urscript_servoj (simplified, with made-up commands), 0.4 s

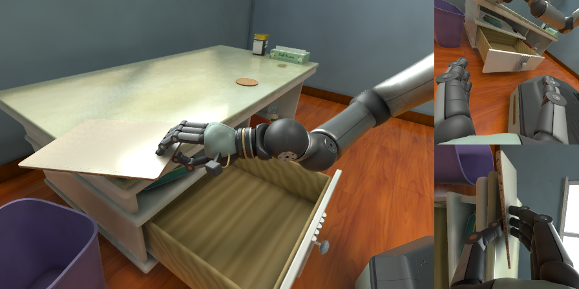R joints -4 42 -17 112 42 -47 27, 604 -475 482, 83 -49 -27, 23 -14 96, 0, tips 0 -7 144, 23 11 146, 0 11 146, -23 11 146. L joints 10 44 -34 91 -56 32 120, 405 83 356, 2 -98 -19, -94 -8 33, 126, tips 0 76 145, 23 -74 147, 0 -74 147, -23 -74 147. Torso joints 279. Camera 662 -60 765, -31 -78 -54, -94 33 5
right: servoj([-0.0706, 0.7356, -0.3040, 1.9542, 0.7400, -0.8126, 0.4731])
right: rq_move(254)
right: set_thumb([0.000, -0.007, 0.144])
right: set_index([0.023, 0.011, 0.146])
right: set_middle([0.000, 0.011, 0.146])
right: set_ring([-0.023, 0.011, 0.146])
left: servoj([0.1668, 0.7673, -0.5900, 1.5932, -0.9806, 0.5645, 2.0949])
left: rq_move(0)
left: set_thumb([0.000, 0.076, 0.145])
left: set_index([0.023, -0.074, 0.147])
left: set_middle([0.000, -0.074, 0.147])
left: set_ring([-0.023, -0.074, 0.147])
set_torso([0.279])

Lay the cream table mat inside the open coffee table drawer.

right: servoj([0.0013, 0.7817, -0.2077, 2.0177, 0.6270, -0.9172, 0.4883])
right: rq_move(255)
right: set_thumb([0.000, 0.019, 0.127])
right: set_index([0.023, -0.006, 0.139])
right: set_middle([0.000, -0.006, 0.139])
right: set_ring([-0.023, -0.006, 0.139])
